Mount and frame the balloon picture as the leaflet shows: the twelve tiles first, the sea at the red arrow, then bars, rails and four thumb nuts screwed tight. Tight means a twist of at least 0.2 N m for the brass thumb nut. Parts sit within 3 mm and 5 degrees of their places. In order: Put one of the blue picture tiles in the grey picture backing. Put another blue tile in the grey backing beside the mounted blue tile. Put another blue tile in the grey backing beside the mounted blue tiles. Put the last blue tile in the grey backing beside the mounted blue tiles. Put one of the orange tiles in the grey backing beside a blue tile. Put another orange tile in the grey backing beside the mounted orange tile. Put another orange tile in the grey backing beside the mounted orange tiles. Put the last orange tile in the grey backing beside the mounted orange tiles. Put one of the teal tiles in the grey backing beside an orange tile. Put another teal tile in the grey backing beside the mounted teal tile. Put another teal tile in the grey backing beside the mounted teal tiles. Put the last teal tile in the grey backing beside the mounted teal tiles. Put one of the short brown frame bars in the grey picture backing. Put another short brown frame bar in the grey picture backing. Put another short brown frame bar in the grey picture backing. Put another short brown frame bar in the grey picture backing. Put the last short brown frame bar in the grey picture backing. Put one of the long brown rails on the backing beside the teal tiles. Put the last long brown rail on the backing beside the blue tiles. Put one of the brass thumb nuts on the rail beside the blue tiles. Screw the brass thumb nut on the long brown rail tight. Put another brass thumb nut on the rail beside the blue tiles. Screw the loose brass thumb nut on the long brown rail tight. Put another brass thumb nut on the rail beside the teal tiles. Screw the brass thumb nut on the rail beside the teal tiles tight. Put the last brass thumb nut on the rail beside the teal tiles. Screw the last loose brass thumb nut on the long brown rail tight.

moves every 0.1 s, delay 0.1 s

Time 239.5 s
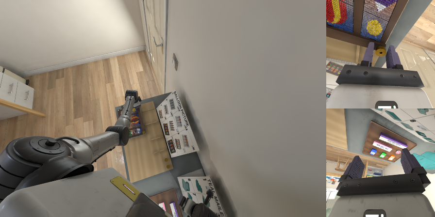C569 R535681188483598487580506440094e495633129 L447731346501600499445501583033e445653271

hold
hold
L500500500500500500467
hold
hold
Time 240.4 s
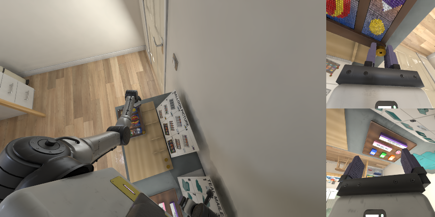C569 R535681188483598487580506440094e495633129 L446731346500600499443501582023e445653271

L500500500501524500500
L500500500500545500500
L500500500500557500500
L500500500500559500500
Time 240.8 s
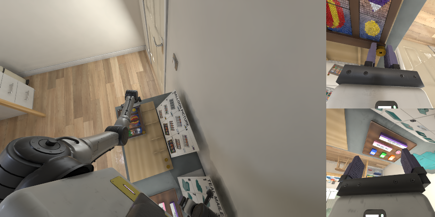C569 R535681188483598487580506440094e495633129 L447731346500600500481500598023e439654271

L500500500500560500500
L500500500500560500500
L500500500500559500500e474497507
L500500500500559500500
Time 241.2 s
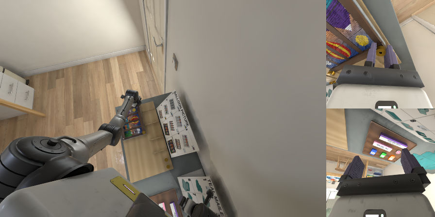C569 R535681188483598487580506440094e495633129 L447731346500600500561500579023e430653274

L500500500500560500500
L500500500500560500500
L500500500500559500500
L500500500500559500500
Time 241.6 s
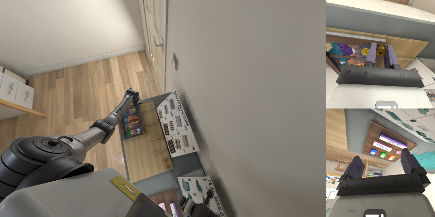C569 R535681189483598487580506440094e495633129 L447731346500600500600500507023e421650277

L500500500500560500500
L500500500500559500500
L500500500500559500500
L500500500500559500500
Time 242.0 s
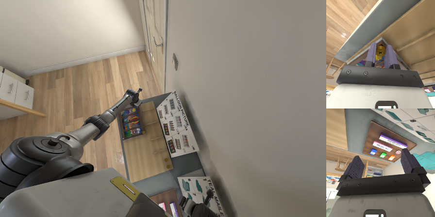C569 R535681189483598487580506440094e495633129 L447731346500600500571500430023e415646282

L500500500500559500500
L500500500500559500500
L500500500500560500500
L500500500500560500500
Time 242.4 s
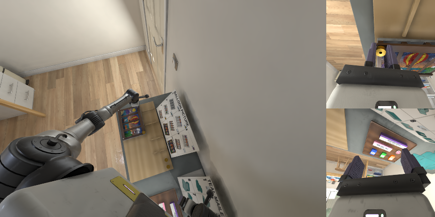C569 R535681189483598487580506440094e495633129 L447731346500600500495500400023e410642287

L500500500500560500500
L500500500500560500500
L500500500500559500500
L500500500500559500500
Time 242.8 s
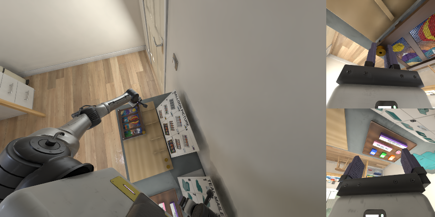C569 R535681189483598487580506440094e495633129 L447731346500600500421500438023e407638292

L500500500500559500500
L500500500500555500500
L499500500500536500500
L499500500500515500500
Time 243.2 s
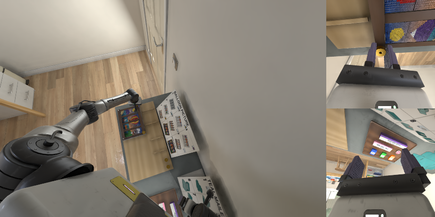C569 R535681189483598487580506440094e495633129 L447731346500600500401500512023e406635296

hold
hold
L500500500500499500515
L500500500500499500510
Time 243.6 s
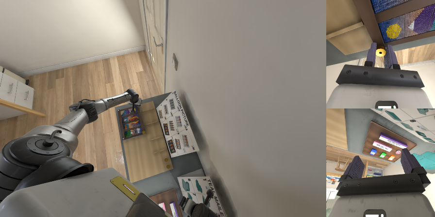C569 R535681189483598487580506440094e495633129 L446731346500600500402500518023e406635296

hold
hold
hold
hold
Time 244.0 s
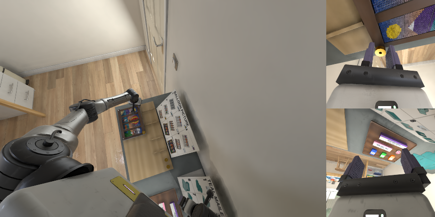C569 R535681188483598487580506440094e495633129 L446731346500600500402500517033e406635296

L500500501500496500500
L500500501500477500500
L500500500500456500500
L500500499500443500500
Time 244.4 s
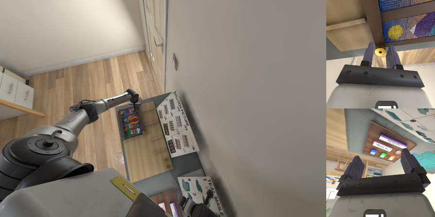C569 R535681189483598487580506440094e495633129 L447731347500600500401500486033e407636294

L500500499500441500500
L500500500500441500500
L500500500500441500500e507511487
L500500500500440500500
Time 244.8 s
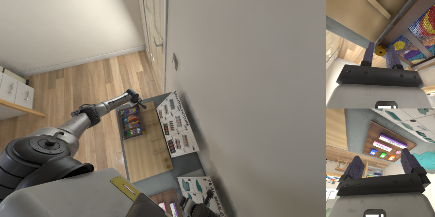C569 R535681189483598487580506440094e495633129 L446731347500600500444500417033e408640290

L500500499500440500500
L500500500500441500500
L500500500499441500500
L501500500500440500500
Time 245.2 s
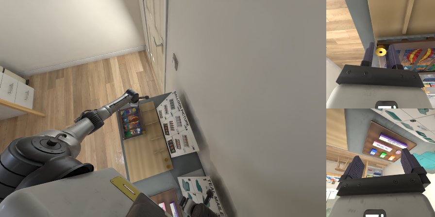C569 R535681189483598487580506440094e495633129 L446731347500600500525500403033e412644285

L501500500500441501500
L500500500500441501500
L500500500500441500500
L500500500500441500500
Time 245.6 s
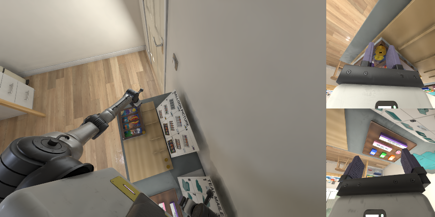C569 R535681189483598487580506440094e495633129 L446731347500600500589500455033e417648280

L500500500500441500500
L500500500500440500500
L500500500500440500500
L500500500500441501500
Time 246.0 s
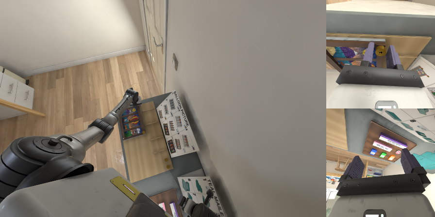C569 R535681188483598487580506440094e495633129 L446731346501600500593500537033e424651275

L501500500500441501500
L501500500500441500500
L500500500500441500500
L500500500500441501500
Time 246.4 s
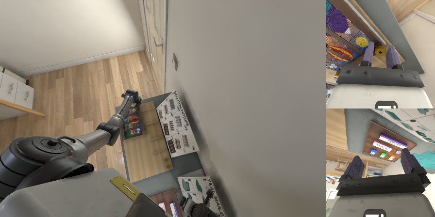C569 R535681188483598487580506440094e495633129 L446731347501600500534500594033e433653272

L500500500500441501500
L501500500500441501500
L500500500500444501500
L500500500501464500500
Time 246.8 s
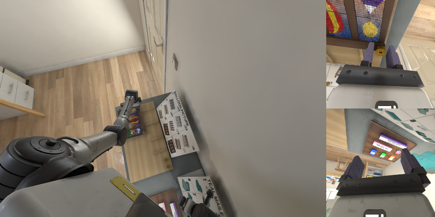C569 R535681188483598487580506440094e495633129 L446731346500600499454501589033e443654271

L500500500501486500500
hold
hold
L500500501500500500467
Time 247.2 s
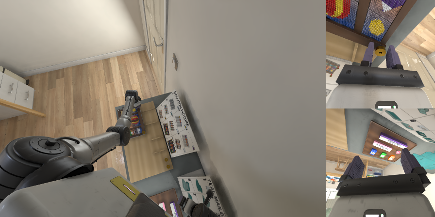C569 R535681189483598487580506440094e495633129 L447731346500600500443500582033e445654271

hold
hold
hold
hold
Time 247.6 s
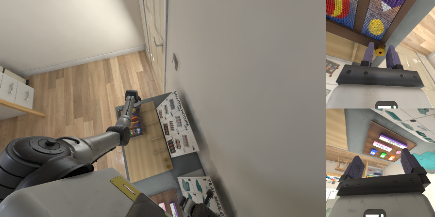C569 R535681189483598487580506440094e495633129 L446731347500600500443500582027e445654271

hold
hold
L500499500
L500499500500504500500
L500499500500524500500
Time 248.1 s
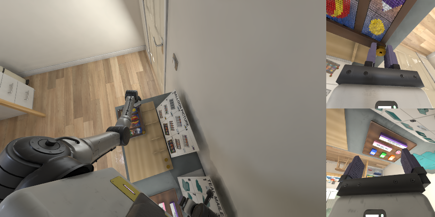C569 R535681189483598487580506440094e495633129 L446731346500600500444500583023e444654271

L500499500500545500500
L500499500500557500500
L500499500500559500500
L499499501500560500500
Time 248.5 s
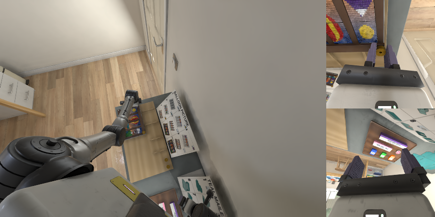C569 R535681188483598487580506440094e495633129 L447731346500600500513500599023e437654272

L499499500500560500500
L499499500500559500500
L499500500500559500500
L499500500500559500500
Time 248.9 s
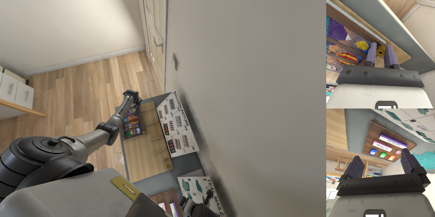C569 R535681188483598487580506440094e495633129 L447731346500600500583500556023e428652274

L499500500500560500500
L499500500500559500500
L499500500500559500500
L499500500500559500500
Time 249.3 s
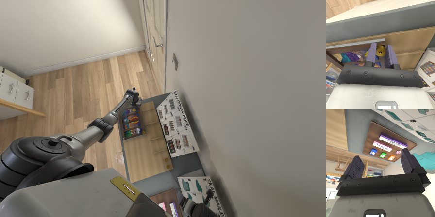C569 R535681189483598487580506440094e495633129 L447731346500600500597500476023e420649278

L499500500500560500500
L499500500500560500500
L499500500500559500500
L499500500500559500500
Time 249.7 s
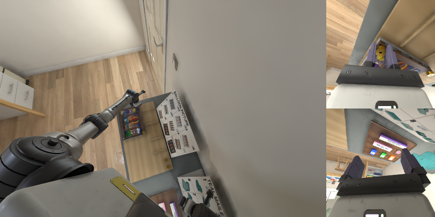C569 R535681189483598487580506440094e495633129 L447731346500600500546500411023e414646283

L499500500500560500500
L499500500500560500500
L499500501500560500500
L499500501500559500500
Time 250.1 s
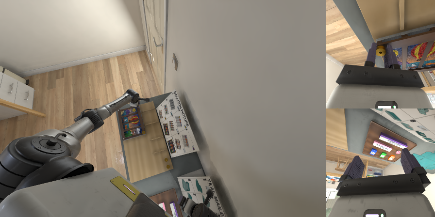C569 R535681188483598487580506440094e495633129 L447731346500600500463500407023e410642288

L499500501500559500500
L499500501500559500500
L499500501500560500500
L499500501500560500500
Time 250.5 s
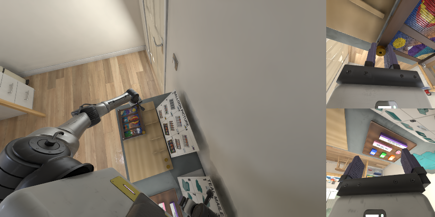C569 R535681188483598487580506440094e495633129 L447731346500600500406500465023e407638293

L499500501500555500500
L499500501500536500500
hold
hold
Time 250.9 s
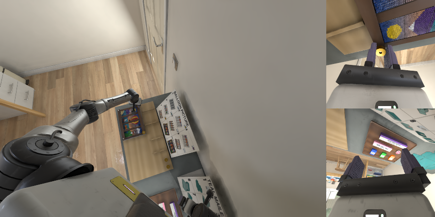C569 R535681188483598487580506440094e495633129 L447731346500600500402500518023e407635296

hold
L499500501500500500515
L499500501500500500510
hold
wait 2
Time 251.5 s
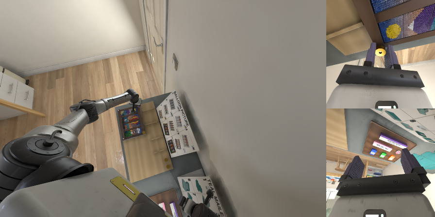C569 R535681189483598487580506440094e495633129 L446731346500600500402500518034e407635296

hold
L501500500500486500500
L500500500500463500500
L500500499500446500500
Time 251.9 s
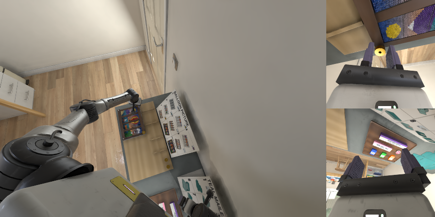C569 R535681189483598487580506440094e495633129 L446731347500600500400500505033e407636295

L500500500500440500500
L501500500500439500500
L500500500500439500500
L500500499500439500500
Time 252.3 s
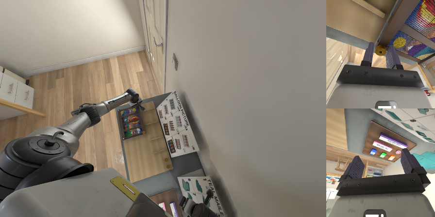C569 R535681189483598487580506440094e495633129 L447731347500600500430500429033e408640290

L500500500500438501500
L500500500500438501500
L500500500500439500500
L500500500500439500500
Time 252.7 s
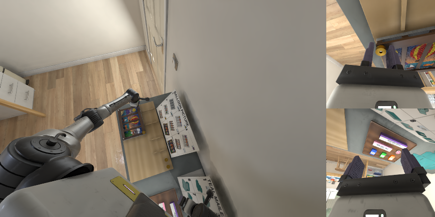C569 R535681189483598487580506440094e495633129 L447731347500600500510500401033e411644285

L500500500500439500500
L501500501500439501500
L500500500500439501500
L500500500500439500500
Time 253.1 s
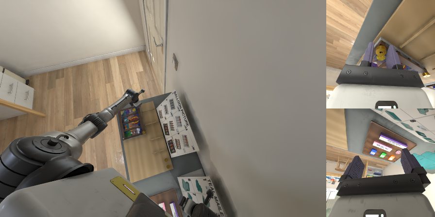C569 R535681188483598487580506440094e495633129 L446731347500600499583500444033e417647281

L500500499500439500500e518511485
L500500500500438501500
L501500500500439501500
L500500501501452500500
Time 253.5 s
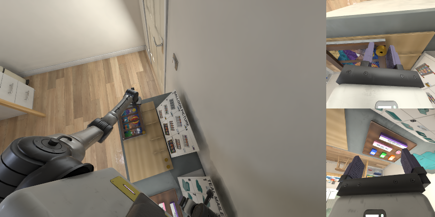C569 R535681188483598487580506440094e495633129 L446731346500600499596500528033e425651276

L500500500501475500500
hold
hold
hold
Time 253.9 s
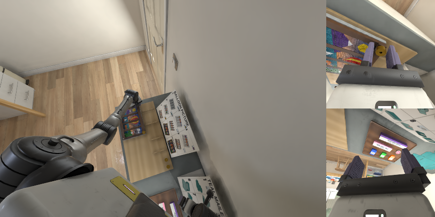C569 R535681189483598487580506440094e495633129 L446731346500600500582500557033e427652274

L500500500500500500467
hold
hold
hold
hold
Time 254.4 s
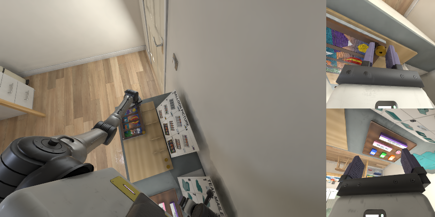C569 R535681189483598487580506440094e495633129 L447731347500600500582500557023e427652274

hold
L500500500500512500500
L500500500500534500500
L500500500500551500500
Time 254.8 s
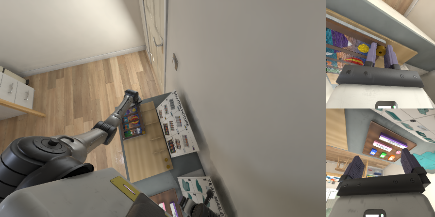C569 R535681188483598487580506440094e495633129 L447731347500600500588500547023e425651275

L500500500500557500500
L499500500500558500500
L499500500500558500500
L499500500500558500500
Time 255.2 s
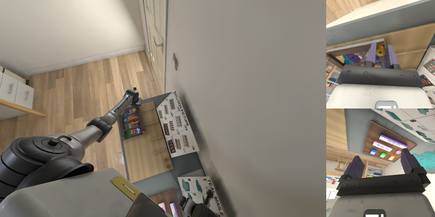C569 R535681189483598487580506440094e495633129 L447731347500600500595500469023e417648279

L499500500500558500500
L499500500500558500500
L499500500500558500500
L499500500500557500500
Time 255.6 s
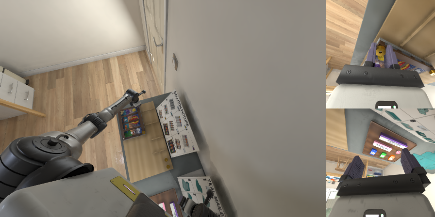C569 R535681189483598487580506440094e495633129 L447731346500600500542500409023e412644284

L499500500500557501500
L499500500500557500500
L499500501500558500500
L499500501500558500500
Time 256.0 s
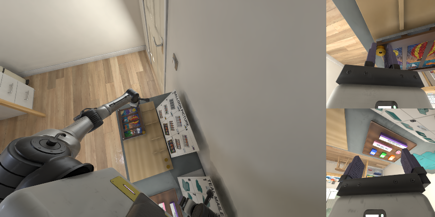C569 R535681189483598487580506440094e495633129 L447731346500600500463500407023e409640289

L499500501501558500500
L499500501501554500500
L499500501501550500500
L499500501500546500500
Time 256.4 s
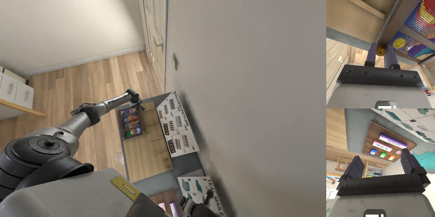C569 R535681188483598487580506440094e495633129 L447731346500600500408500461023e407637293

L499500501500545500500
L499500501500536500500
L499500500501520500500
hold
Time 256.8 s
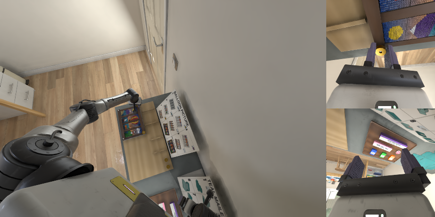C569 R535681189483598487580506440094e495633129 L447731347500600499401500513025e406635296

hold
L499500500500501501514
L499500500500501501513
hold
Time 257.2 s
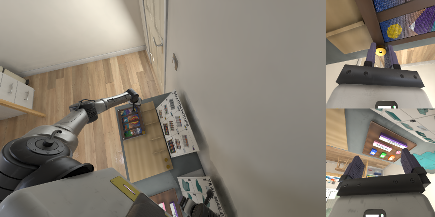C569 R535681189483598487580506440094e495633129 L447731347500600500401500516024e406635296

L499500500500500500500
hold
hold
hold
